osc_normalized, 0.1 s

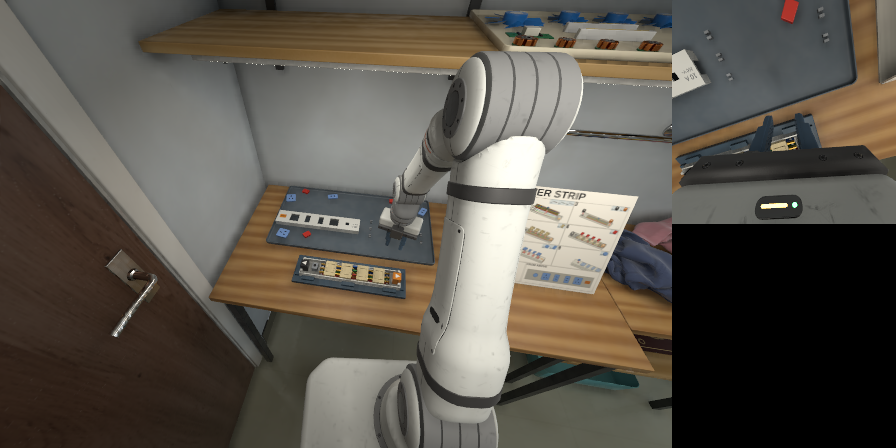R 503 -10 90, 4 -1 -100, -38 -93 -1, 31. Base. Camera 3 153 726, 67 2 -74, 4 -100 0

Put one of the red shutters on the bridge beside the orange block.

[0.129, -0.077, 0.000, 0.002, 0.006, -0.106, 0.44, 0.000, 0.000, 0.000]
